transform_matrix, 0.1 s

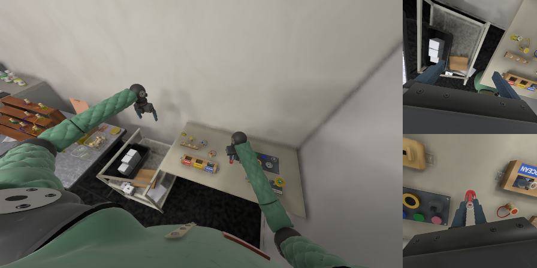R 653 -82 96, 0 0 -100, -34 94 0, 17. L 741 543 261, 0 0 -100, 0 -100 0, 110. Base. Camera 138 22 905, 64 14 -76, 22 -98 0
right matrix: -0.939 -0.343 -0.002 0.653 -0.343 0.939 0.002 -0.082 0.001 0.002 -1.000 0.096; gripper: 0.017
left matrix: 1.000 0.000 -0.003 0.741 0.000 -1.000 -0.002 0.543 -0.003 0.002 -1.000 0.261; gripper: 0.110
base: 0.000 0.000 0.000

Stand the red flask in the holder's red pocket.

right matrix: -0.855 -0.519 -0.003 0.649 -0.519 0.855 0.000 -0.044 0.003 0.002 -1.000 0.125; gripper: 0.000
left matrix: 1.000 0.000 -0.001 0.741 0.000 -1.000 -0.001 0.543 -0.001 0.001 -1.000 0.260
